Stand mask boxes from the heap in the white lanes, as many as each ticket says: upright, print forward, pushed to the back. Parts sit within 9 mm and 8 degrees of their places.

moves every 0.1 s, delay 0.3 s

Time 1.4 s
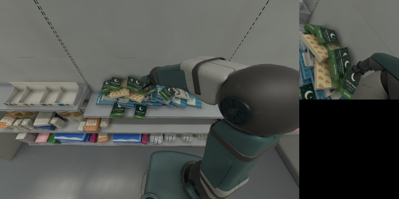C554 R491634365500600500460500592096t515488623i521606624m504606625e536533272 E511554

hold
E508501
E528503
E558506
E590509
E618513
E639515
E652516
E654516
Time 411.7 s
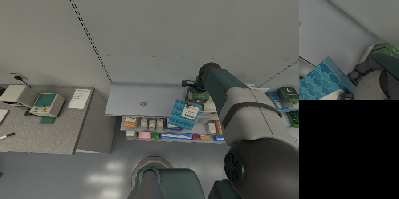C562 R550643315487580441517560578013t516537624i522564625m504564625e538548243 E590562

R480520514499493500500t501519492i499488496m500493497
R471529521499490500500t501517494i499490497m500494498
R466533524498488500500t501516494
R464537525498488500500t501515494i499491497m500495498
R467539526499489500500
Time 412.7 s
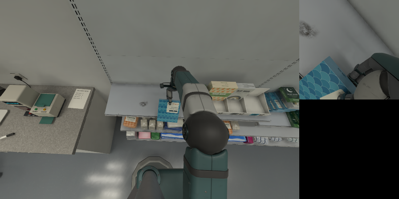C562 R529672335502577437497563577013t516536624i521565625m504564625e530576266 E590562

R499524509t501512496m501493497
R500514504t501511496
hold
R501503500t501514496
hold
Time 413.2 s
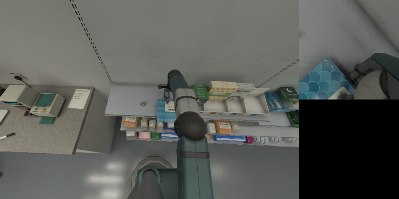C562 R529686342502576436496565576018t515535624i521568626m504567627e530594272 E590562

Rt501511497i499491497m500494497
R501502502t500504499i500497499m500498499
R501502505t500499500i500501500m500501500
R501502508t500497500i500503500m500503500
R500502511t500496500i500504500m500504500
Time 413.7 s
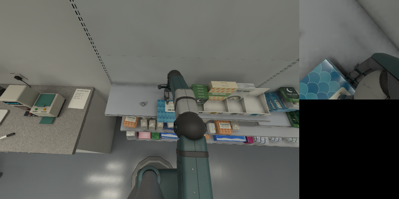C562 R529687343502576436497565576019t515534624i521569626m504567627e530595272 E590562

R500501512t500492500i500504500m500504499
R499499511t500491500m500502498
R500493508t500495500i500499499
R500485504501499500500i500496499m500499499
R500475498501498500500i500496500m500498500
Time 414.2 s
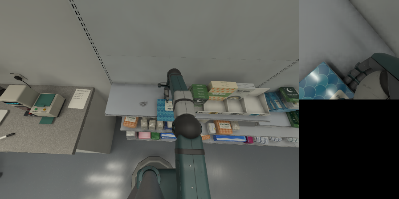C562 R529687348502577437497563577034t515525624i521575626m504573626e530604273 E590562

R499469491501494500500
R498472481503484500500
R497480470505473500500
R496485462506466499500
R496488459506463499500
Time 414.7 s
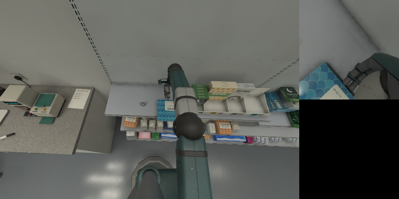C562 R529677347507579439491562578033t515523624i521571626m504571625e529595272 E590562

R496492461506463498500
R497496465506463497500
R497499469506462496500
R498502473506462495500
R498505476507463494500
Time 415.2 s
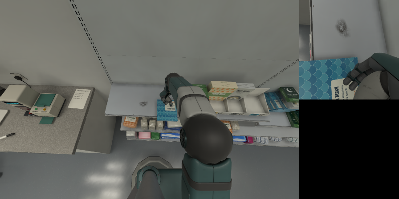C562 R528670329542584466444554563033t515523624i521570626m504571625e526563259 E590562

R499506478507463493500
R500506478507463492500
R500506478507463491500
R500506478507464490500
R501506478508464489500
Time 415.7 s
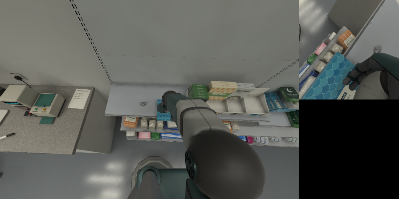C562 R528672317559579515420556520033t515523624i521570626m504571625e524550247 E590562

R502509478508464488500
R503512479508465487500
R503517481508465486500
R503522483508466485500
R504525484508468484500
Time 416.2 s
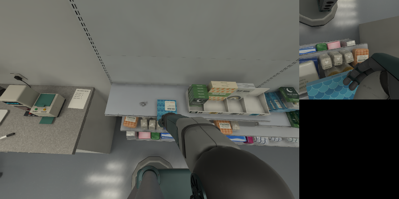C562 R528675307546562563434572478033t515523624i521570626m504571625e523544240 E590562

R504525486508470484500
R503525492507476486500
R503525499505483489500
R502517502502490494500
hold
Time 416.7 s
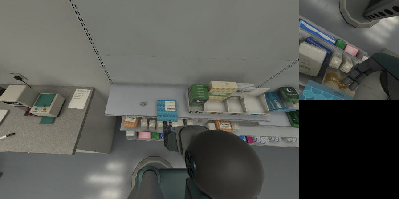C562 R528688299512540591480591463033t515523624i521570626m504571625e524553250 E590562

hold
hold
R500500500500500500500
hold
R501500503
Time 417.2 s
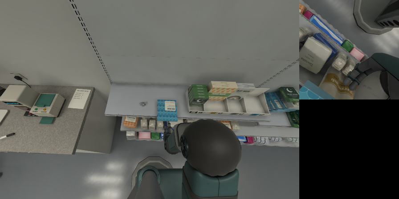C562 R528692300506538592489592463033t515523624i521570626m504571625e525558254 E590562

R501499511
R501499519
R501500522501501500500
R501500522
R501499520
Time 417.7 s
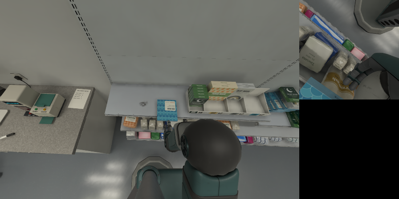C562 R528692303506538592489592463033t515523624i521570626m504571625e525558255 E590562

R501499515
R500499507
hold
R500500500
hold
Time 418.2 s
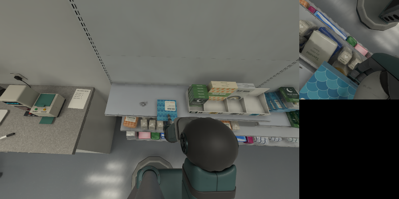C562 R529692313507537593489593464033t515523624i521570626m504571625e525560256 E590562

Rt501504500i500494500m500495500
hold
Rt500504500i500494500m500495500
Rt500504500i500494500m500499500
Ri500499499
Rt500504500i500500499
